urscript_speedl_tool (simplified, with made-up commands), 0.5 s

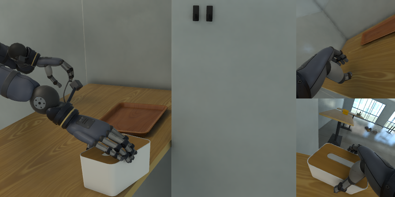R -102 464 1010, 35 91 21, 83 -21 -51, 96, tips 16 -20 118, 21 116 118, 4 116 118, -13 120 114, -29 116 93. L -353 446 1692, 44 90 4, -89 44 -12, 34, tips 15 -22 124, 21 -71 125, 4 -71 125, -13 -72 122, -28 -73 110. Camera 1291, 0 30 96, 100 2 0

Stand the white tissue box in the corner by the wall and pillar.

right: speedl(in_tool([0.000, -0.001, 0.001, 0.00, 0.00, 0.00]), a=5)
right: rq_move(0)
right: set_thumb([-0.001, -0.004, -0.001])
right: set_index([0.000, -0.004, 0.004])
right: set_middle([0.000, -0.008, 0.003])
right: set_ring([0.000, -0.006, 0.004])
right: set_little([0.000, -0.006, 0.004])
left: speedl(in_tool([-0.001, 0.000, 0.000, 0.00, 0.00, 0.00]), a=5)
left: rq_move(165)
left: set_thumb([0.000, 0.000, 0.000])
left: set_index([0.000, 0.000, 0.000])
left: set_middle([0.000, 0.000, 0.000])
left: set_ring([0.000, 0.000, 0.000])
left: set_little([0.000, 0.000, 0.000])
